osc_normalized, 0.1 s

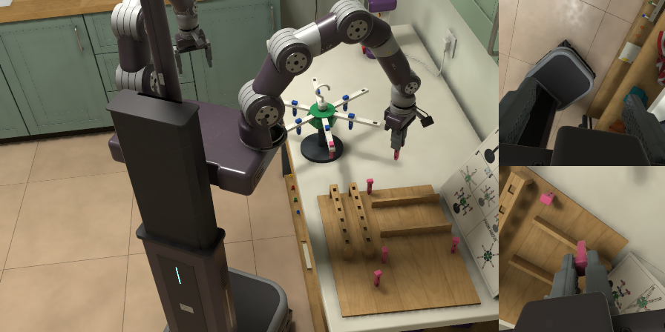R 307 -511 211, 0 -1 -100, 96 -28 0, 13. L 413 219 273, 0 0 -100, 64 -77 0, 94. Base. Camera -1031 -707 1363, 65 34 -68, 40 -91 -7

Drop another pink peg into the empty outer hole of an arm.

[0.124, 0.098, 0.063, -0.005, -0.002, 0.055, 1.00, 0.000, 0.000, 0.000, 0.000, 0.000, 0.000, -1.00, 0.000, 0.000, 0.000]
